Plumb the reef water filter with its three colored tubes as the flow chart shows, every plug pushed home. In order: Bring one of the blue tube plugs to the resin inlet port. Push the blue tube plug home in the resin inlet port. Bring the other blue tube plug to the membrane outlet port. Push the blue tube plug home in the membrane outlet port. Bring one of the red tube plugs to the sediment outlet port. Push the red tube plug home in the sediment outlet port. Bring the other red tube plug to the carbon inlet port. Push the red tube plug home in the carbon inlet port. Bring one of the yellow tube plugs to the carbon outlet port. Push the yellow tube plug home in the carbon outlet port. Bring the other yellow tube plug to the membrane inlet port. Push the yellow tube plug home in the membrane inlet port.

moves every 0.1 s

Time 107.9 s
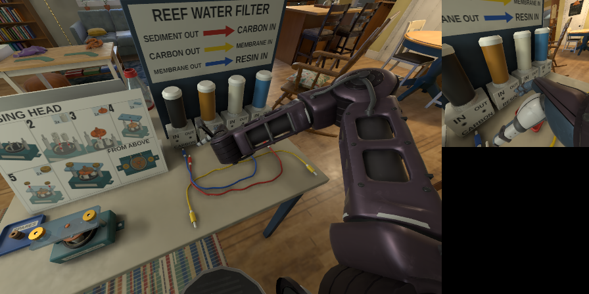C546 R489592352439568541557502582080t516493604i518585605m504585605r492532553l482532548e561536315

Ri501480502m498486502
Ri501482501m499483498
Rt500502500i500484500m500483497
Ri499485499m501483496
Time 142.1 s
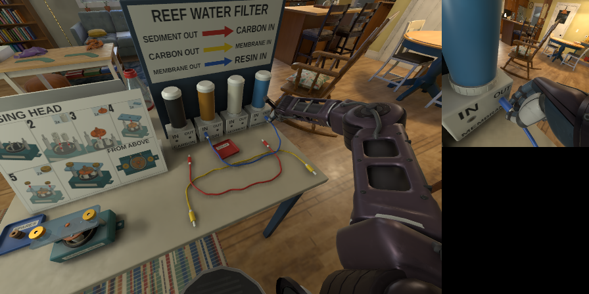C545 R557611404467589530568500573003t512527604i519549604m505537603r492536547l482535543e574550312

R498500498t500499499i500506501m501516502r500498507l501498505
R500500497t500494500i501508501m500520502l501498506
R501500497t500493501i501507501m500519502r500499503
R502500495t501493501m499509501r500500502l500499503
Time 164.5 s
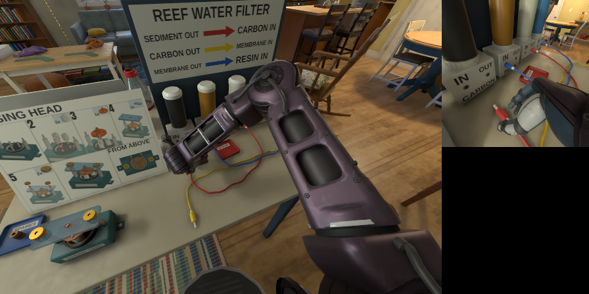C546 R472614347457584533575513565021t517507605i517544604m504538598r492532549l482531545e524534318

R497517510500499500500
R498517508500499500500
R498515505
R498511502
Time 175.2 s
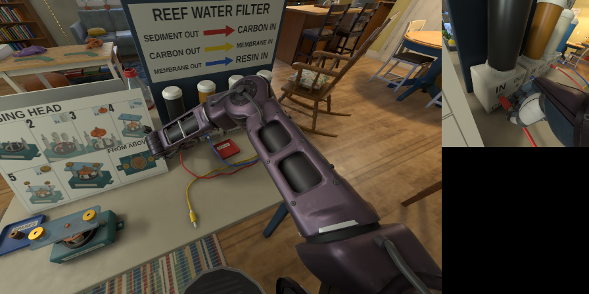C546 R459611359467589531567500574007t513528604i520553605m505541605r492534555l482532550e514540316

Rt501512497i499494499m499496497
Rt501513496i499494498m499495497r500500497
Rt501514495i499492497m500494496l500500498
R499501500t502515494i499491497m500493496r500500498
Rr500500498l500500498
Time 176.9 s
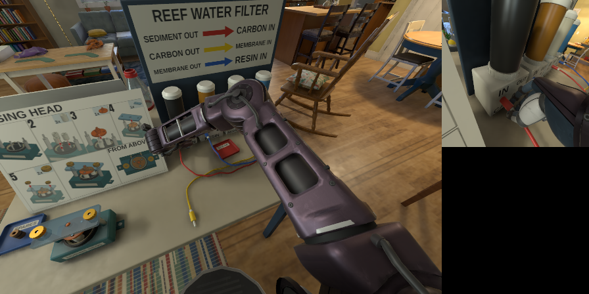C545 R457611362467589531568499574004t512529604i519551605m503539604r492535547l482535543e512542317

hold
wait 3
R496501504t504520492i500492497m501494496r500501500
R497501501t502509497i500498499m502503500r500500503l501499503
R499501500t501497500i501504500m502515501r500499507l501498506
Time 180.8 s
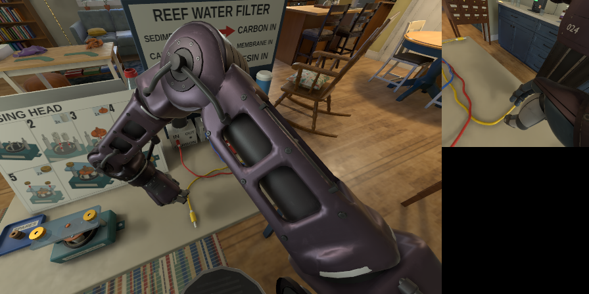C546 R470602308518588543566521428024t512521605i520558606m506558605r492534555l482533549e495519299

R500501492501528499500
R500502492501528499500
R500503492501527499500
R500503492500527498500e511508511
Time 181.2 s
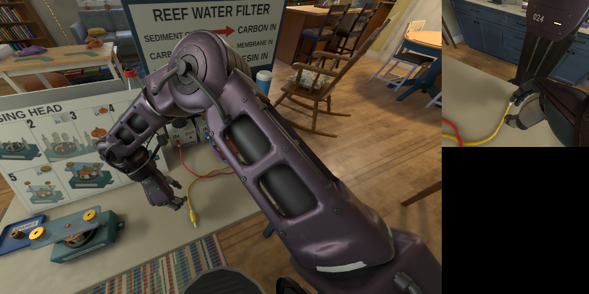C546 R471602305533588535538522410024t512521605i520558606m506558605r492534555l482533549e496521301

R500504492500527498500e515512516
R500504493499527498500e519514518
R500505494499527497500e521517519
R500506494498528497500e523519519
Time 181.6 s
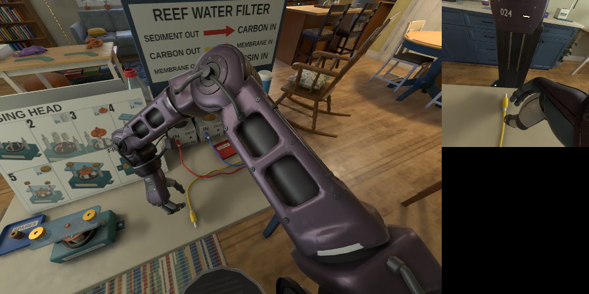C546 R472603301548586517497521402024t512521605i520558606m506558605r492534555l482533549e502527308

R500507495498528498500e526520519
R500508496497527498500e528521518
R501509497497527498500e528520516
R501510497496527499500e528516513
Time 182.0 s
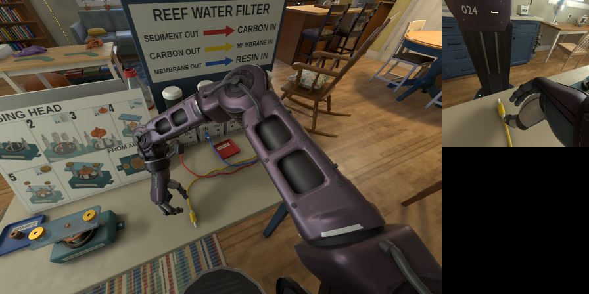C546 R472606299553585493460518410024t512521605i520558606m506558605r492534555l482533549e513536315

R501511497496526500500
R501512496496523500500
R501513496497519500500e522512507
R501509497498512500500
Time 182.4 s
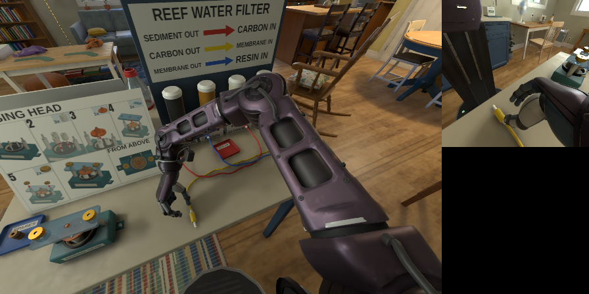C546 R472611297547584472433513427024t512521605i520558606m506558605r492534555l482533549e522540318

R500504498
hold
hold
hold
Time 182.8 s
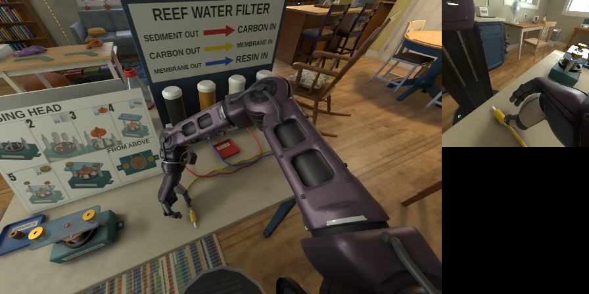C546 R473611297546583469430513430024t512521605i520558606m506558605r492534555l482533549e523541319

Rt505487500i498496501m498495501r500499497l500499497
Rt505486500m498491497
Ri499496500r500499497
Ri500494499m500491496r500498497l501499498
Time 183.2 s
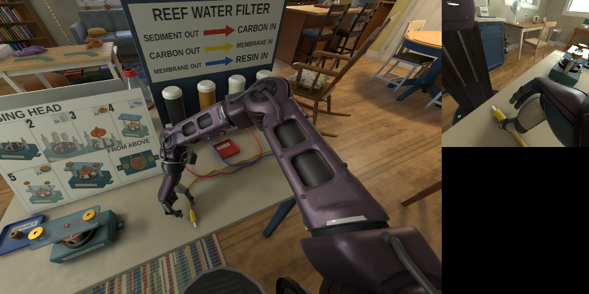C546 R473611297546584469430513430031t517509605i518554606m504551603r492533552l482532547e523541319

Ri500494499m500492496r500498497
Rm500493497
Ri499495499m500493497
Ri499494499m500494497
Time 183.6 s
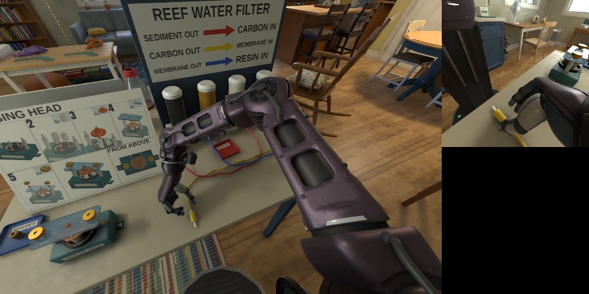C546 R473611297546584470430513430025t517507605i518548605m504542600r492531550l483532545e523541319

hold
hold
hold
hold
hold
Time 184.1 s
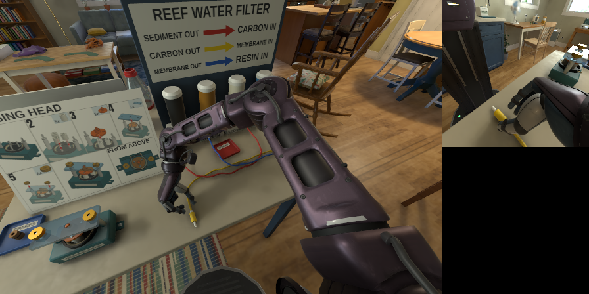C546 R473611297546584470430513430021t517507605i517543605m504538597r492531550l483532545e523541319

R503508495501499500500e507506502
R506514492501499501500e510512503
R506518491e509514503
R504518493500499500500e507514502
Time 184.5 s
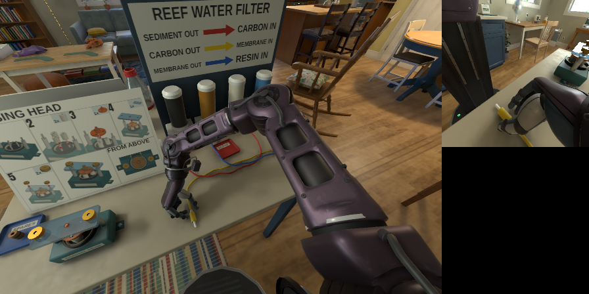C546 R475617294545584471431513429021t517507605i517543605m504538597r492531550l483532545e525546319

R502515494e505516502
R501512496e505512501
R500507497e505507501
Re504502500
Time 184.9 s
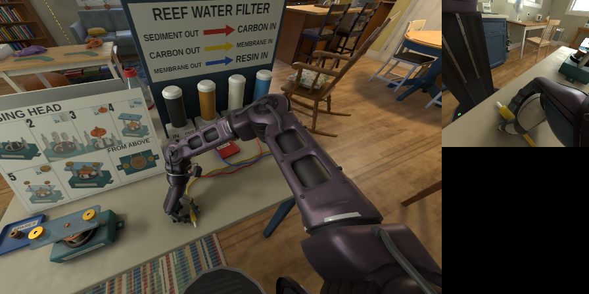C546 R475621293546584471431513429020t517507605i517543604m504537597r492531550l483532545e526552320

Ri500502500m500500501
hold
Ri501504501
Ri501504501m500502502
Ri501505502m500503503
Rt499512501m500504503
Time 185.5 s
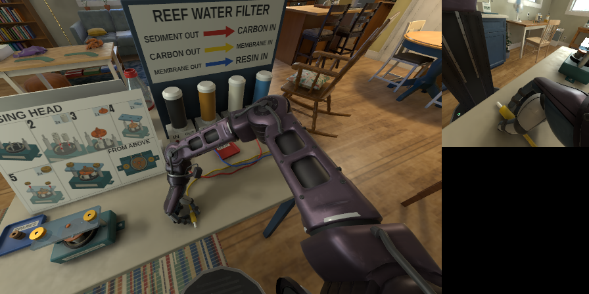C546 R475621293546584471431513429020t517507605i518544604m504537597r492531550l483532545e526551320

Rt497509501i500502501m500505503
Rt498509501i499501501m500505503
Rt499510500i499500500m500506503
Rt499511500i499499500
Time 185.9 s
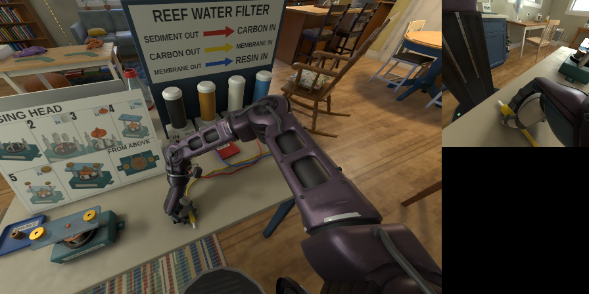C546 R475621293546584471431513429011t515517606i517544605m504539598r492531550l483532545e526551320

Rt499512499i499498500m500504502
Rt499514498m500502502
Rt500516497i500497499m500500501
Rt502516497i500498499m500497500
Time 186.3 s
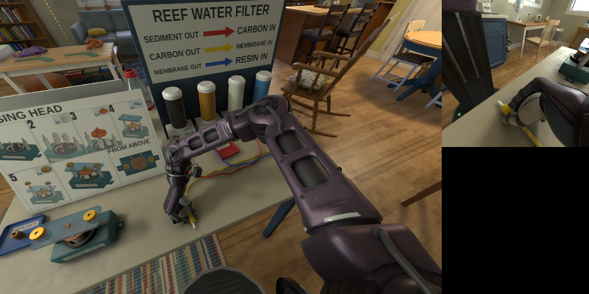C546 R475621293546584471431513429010t515520607i517544605m504540599r492531550l483532545e526551320

Rt503516497m500495499
Rm500497499
Rt503516497m500498499
Rt502517497
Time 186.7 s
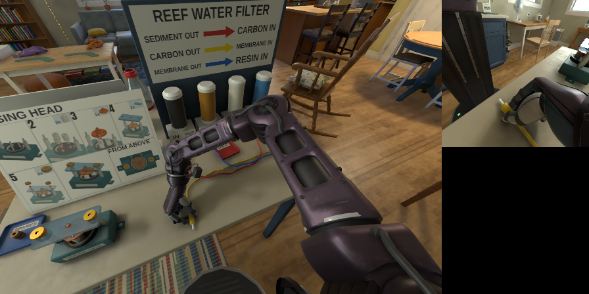C546 R475621293546584471431513429009t518521607i517545605m504539599r492531550l483532545e526551320

Rt502517496m500499500
Rt501518496
Rt500518496i500496499
Rt499519496
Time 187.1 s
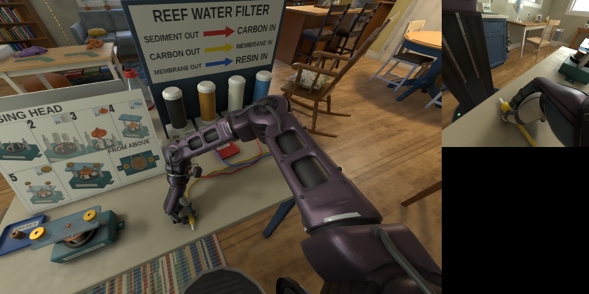C546 R475621293546584471431513429008t519522607i517546605m504539599r492531550l483532545e526551320

R498499499501501500500t498519495m500499500
R495491498501502500500t498520494i500495498
R490484497498507500500t498521494m500499499
R486480498494515500500t498521493
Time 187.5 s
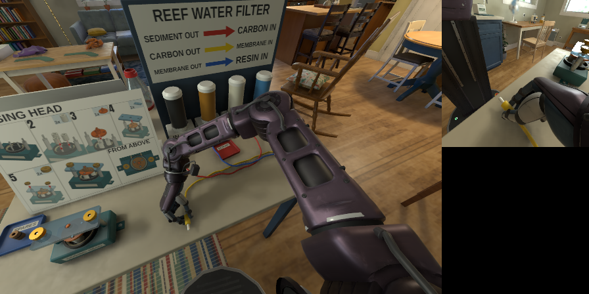C546 R473616293543584467426512433008t519525606i518549606m504542601r492531550l483532545e527549320

R485482502491521501500
R486484507490524502500
R488487510490524503500
R490488510491524504500
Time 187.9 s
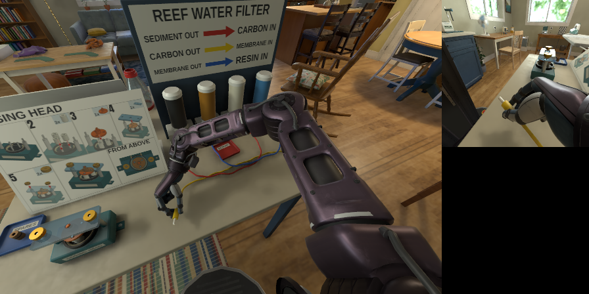C546 R466609295526578443408501460008t518526606i518550606m504544601r492531550l483532545e534550321

R492489510492524504500
R494490510493524504500
R495491511493524505500
R496491511494524505500
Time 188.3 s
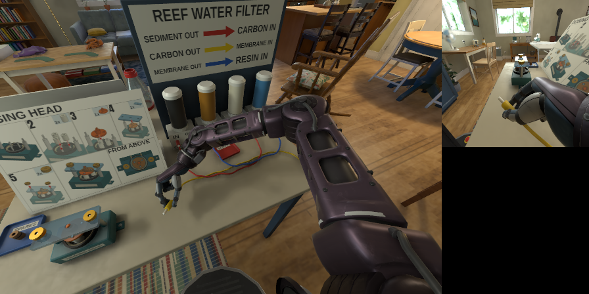C546 R463605300499573431400493494008t518526606i518550606m504544601r492531550l483532545e544551320

R498491511495524505500
R499491511497524504500
R500492511498524504500
R501493511498524504500
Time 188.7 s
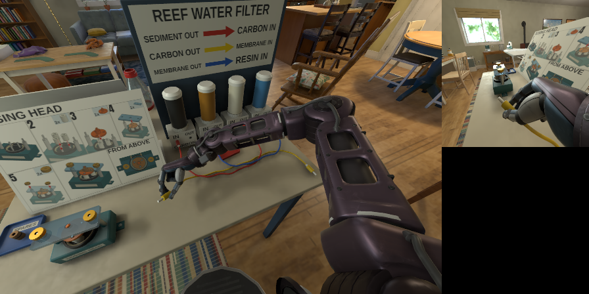C546 R462600305471569433405487528008t518526606i518550606m504544601r492531550l483532545e556550319

R503493510498524503500
R504494510499524502500
R504494510500524502500
R503496510501524501500
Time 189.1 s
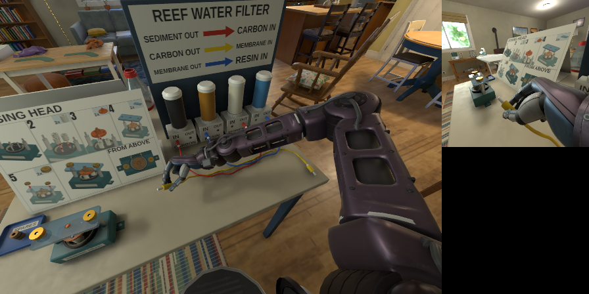C546 R463598310448566446420485558008t517526606i518550606m504545602r492531550l483532545e564547316

R503497510501524499500e509487495
R503498510501525498500e508493496
R504500509500525497500e507500497
R504500509500524497500e504502499
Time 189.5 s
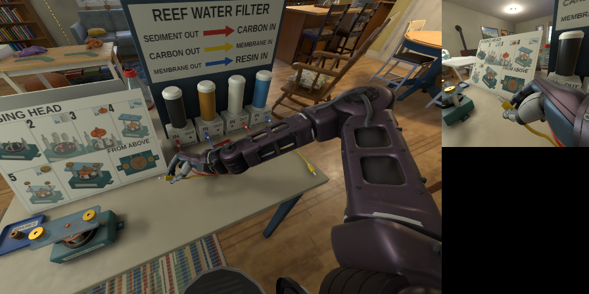C546 R464596315434568467445486582008t517526606i518550606m504545602r492531550l483532545e566544315

R503502509500524495500e497503501
R502502510499525495500e494505503
R502504510498524494500e489506504
R503504510498524494500e484502505
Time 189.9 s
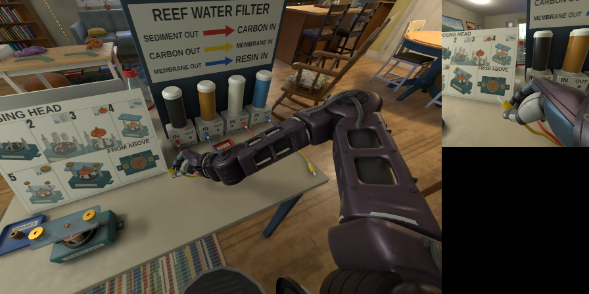C546 R466597320432573489475492596008t517526606i518550606m504545602r492531550l483532545e563546316

R503506509497524493500e478498506
R503506510496525494500e475495506
R502507511494525494500e475494506
R502508511493525494500e473490505
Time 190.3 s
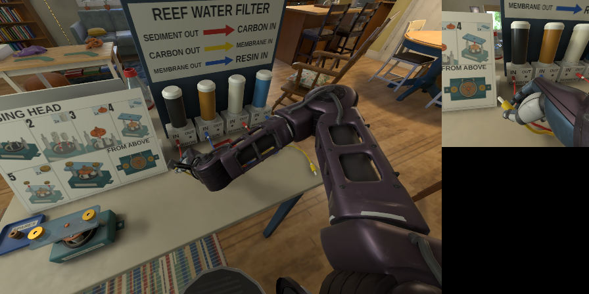C546 R468600325438578506509500600008t517526606i518550606m504545602r492531550l483532545e553545319

R502508511493524494500e475491504
R503508511492524494500e476489502
R504509512491524495500e476484500
R504509514491524496500e478482499
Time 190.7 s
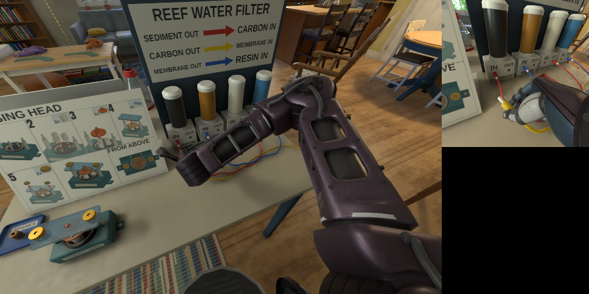C546 R470603331448584516543510590008t517526606i518550606m504545602r492531550l483532545e542541320

R505508519491522497500e482483497
R508507524492519498500e493489498
R511505533494513499500e505496499
R513504542497506499500
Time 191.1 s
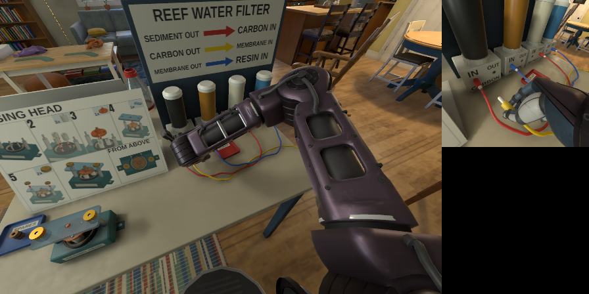C546 R474606343454587518562517576008t517526606i518550606m504545602r492531550l483532545e538537319

R510507546
R503512543
R497513534501500500500
R494509524e493506501
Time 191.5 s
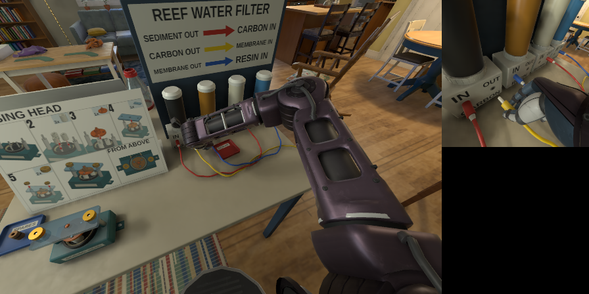C546 R475610359454587518563517576008t517526606i518550606m504545602r492531550l483532545e540542320

R494503513
hold
R499501500
hold
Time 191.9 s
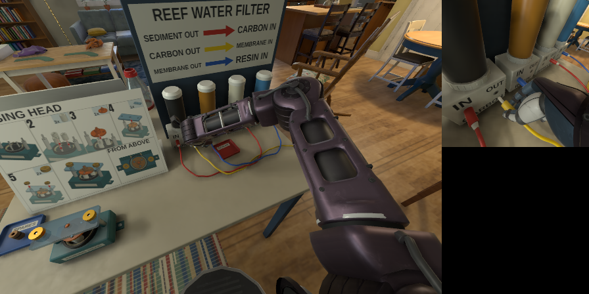C546 R474611362454587519563517576008t517526606i518550606m504545602r492531550l483532545e538542320

hold
hold
hold
hold
hold
R499500499
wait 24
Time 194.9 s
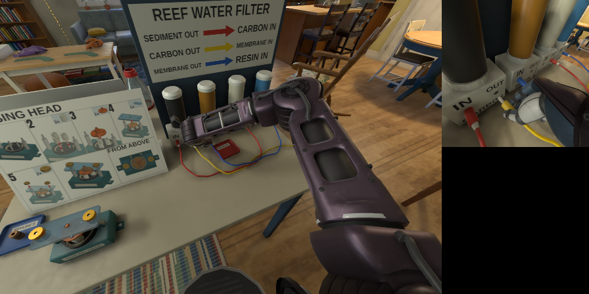C546 R474611362454587519563517576008t517526606i518550606m504545602r492531550l483532545e538542320

hold
hold
hold
hold
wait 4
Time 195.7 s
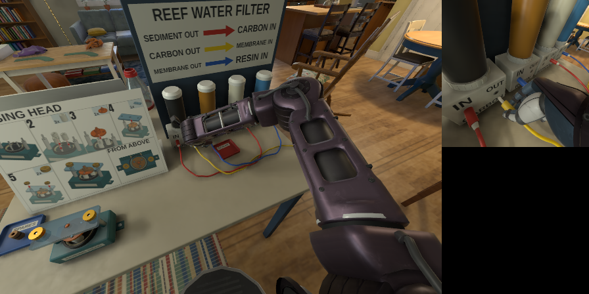C546 R474611362454587519563517576008t517526606i518550606m504545602r492531550l483532545e538542320

hold
hold
hold
hold
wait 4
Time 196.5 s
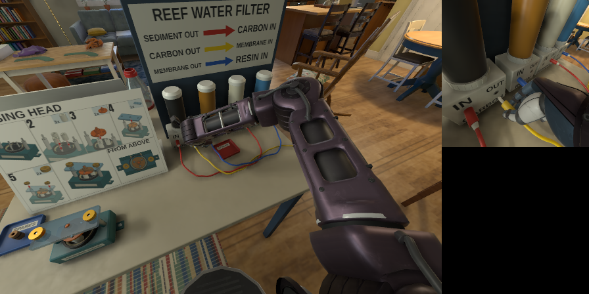C546 R474611362454587519563517576008t517526606i518550606m504545602r492531550l483532545e538542320

hold
hold
hold
hold
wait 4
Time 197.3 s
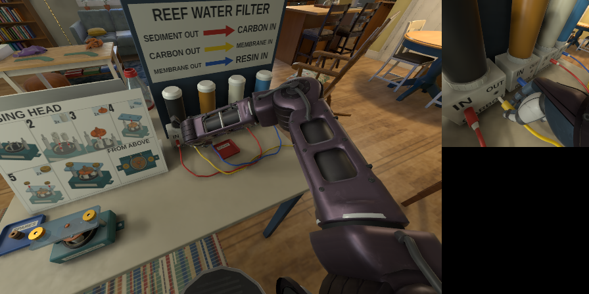C546 R474611362454587519563517576008t517526606i518550606m504545602r492531550l483532545e538542320

hold
hold
hold
hold
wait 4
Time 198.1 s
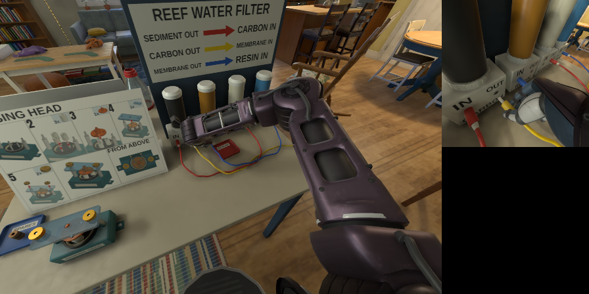C546 R474611362454587519563517576008t517526606i518550606m504545602r492531550l483532545e538542320

hold
hold
hold
hold
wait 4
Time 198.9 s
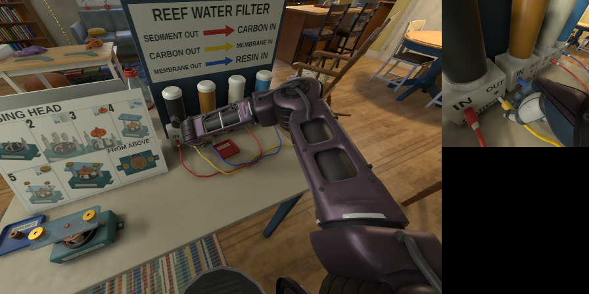C546 R474611362454587519563517576008t517526606i518550606m504545602r492531550l483532545e538542320

hold
hold
hold
hold
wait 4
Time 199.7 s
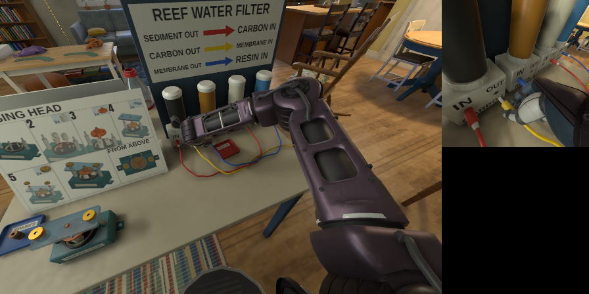C546 R474611362454587519563517576008t517526606i518550606m504545602r492531550l483532545e538542320

hold
hold
hold
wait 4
R498500499498505499500
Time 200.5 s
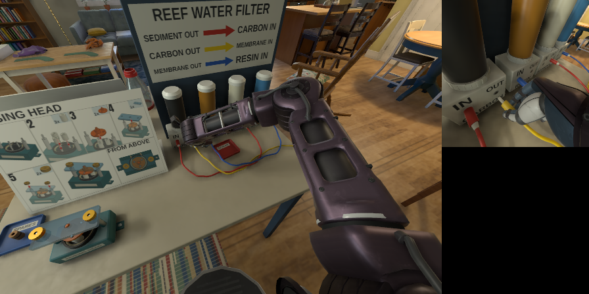C546 R474611362454587519563517576008t517526606i518550606m504545602r492531550l483532545e538542320

R496501500497509498500
R495501502497510498500
R497501503498507499500
R498500501499504500500
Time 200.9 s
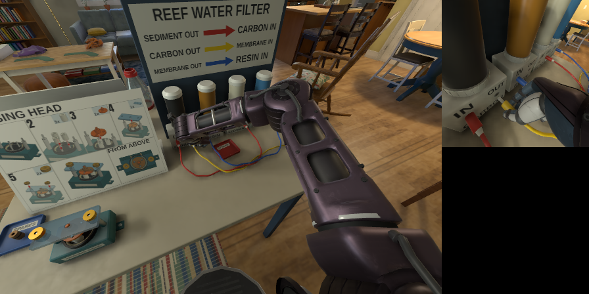C546 R473611363458589520572518567008t517526606i518550606m504545602r492531550l483532545e533543320

hold
hold
hold
hold
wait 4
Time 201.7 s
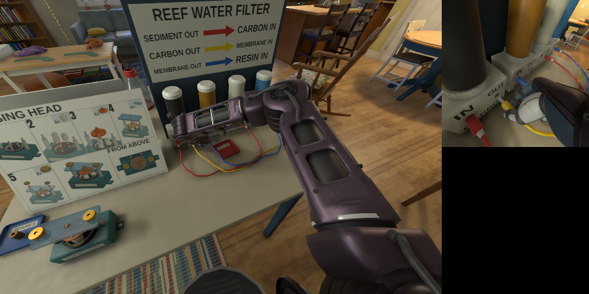C546 R472611363458589521573519566008t517526606i518550606m504545602r492531550l483532545e532543320

hold
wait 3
R500501501
R500501502
R499501502
